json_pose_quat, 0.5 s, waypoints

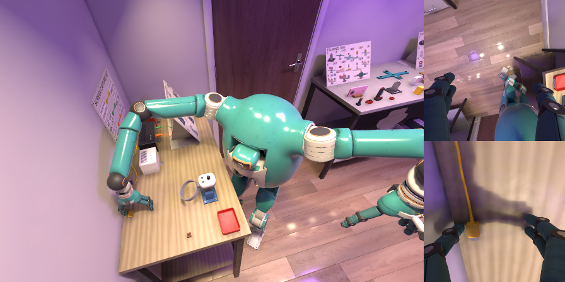R 540 -329 17, 0 0 -100, -77 63 0, 102, tips 0 -60 146, 12 59 146, -12 60 147. L 225 440 295, 0 0 -100, 53 -85 0, 126, tips 0 75 145, 12 -74 147, -12 -74 147. Base. Camera 635 239 837, -55 -47 -69, -59 80 -7
{"right": {"position": [0.540, -0.329, 0.017], "rotation": [0.000, -0.427, 0.904, 0.001], "gripper": 0.102, "thumb": [0.000, -0.060, 0.146], "index": [0.012, 0.059, 0.146], "middle": [-0.012, 0.060, 0.147]}, "left": {"position": [0.225, 0.440, 0.295], "rotation": [0.001, 0.961, 0.275, -0.001], "gripper": 0.126, "thumb": [0.000, 0.075, 0.145], "index": [0.012, -0.074, 0.147], "middle": [-0.012, -0.074, 0.147]}, "base": [0.000, 0.000, 0.000]}

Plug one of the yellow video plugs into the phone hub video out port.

{"right": {"gripper": 0.074, "thumb": [0.000, -0.047, 0.146], "index": [0.012, 0.042, 0.146], "middle": [-0.012, 0.043, 0.147]}}
